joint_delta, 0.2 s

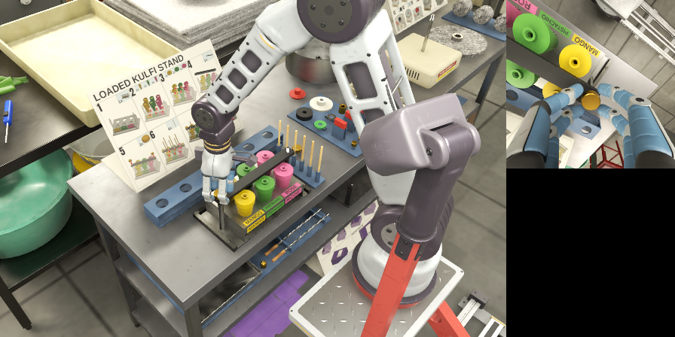R joints -16 22 125 1 33 -109, 645 120 147, 0 1 -100, -56 83 1, 20, tips 19 -18 147, 18 18 147, -18 18 147, -18 -18 147. Torso joints 503. Camera 36 609 992, 51 -50 -70, -70 -72 0

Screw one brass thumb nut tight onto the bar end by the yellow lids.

R499501498498503212490t500506500i500495500m500495500r500505500
